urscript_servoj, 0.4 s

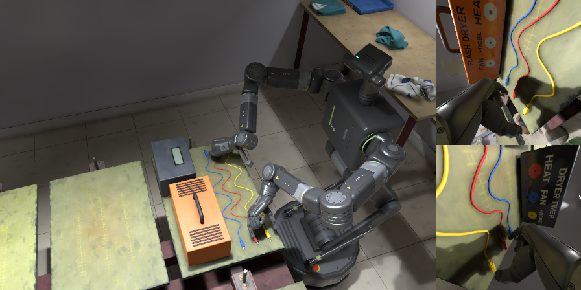R joints 95 24 -114 95 49 -93 56, 522 -206 28, -9 -72 -69, 98 4 -18, 51, tips 15 2 124, 15 92 126, 6 44 74, -10 40 66, -22 39 60. L joints 98 33 -115 109 50 -100 63, 469 255 45, -16 70 -69, -98 -5 17, 52, tips 15 -1 125, 15 -92 126, 6 -44 74, -10 -40 66, -22 -39 60. Torso joints 303. Base. Camera 824 905 1286, -17 -66 -73, -97 25 1
servoj([1.6623, 0.4144, -1.9940, 1.6649, 0.8562, -1.6289, 0.9844]) # right
rq_move(118) # right
set_thumb([0.015, 0.002, 0.124]) # right
set_index([0.015, 0.092, 0.126]) # right
set_middle([0.006, 0.044, 0.074]) # right
set_ring([-0.010, 0.040, 0.066]) # right
set_little([-0.022, 0.039, 0.060]) # right
servoj([1.7158, 0.5759, -2.0139, 1.8979, 0.8736, -1.7411, 1.1054]) # left
rq_move(117) # left
set_thumb([0.015, -0.001, 0.125]) # left
set_index([0.015, -0.092, 0.126]) # left
set_middle([0.006, -0.044, 0.074]) # left
set_ring([-0.010, -0.040, 0.066]) # left
set_little([-0.022, -0.039, 0.060]) # left
set_torso([0.303])
set_base([0.000, 0.000, 0.0000])

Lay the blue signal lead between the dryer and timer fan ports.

servoj([1.6726, 0.3894, -1.9995, 1.5914, 0.8688, -1.5881, 0.9450]) # right
set_thumb([0.015, 0.002, 0.125]) # right
set_little([-0.021, 0.039, 0.060]) # right
set_thumb([0.015, -0.002, 0.125]) # left
set_little([-0.021, -0.039, 0.060]) # left
set_base([0.000, 0.000, 0.0001])
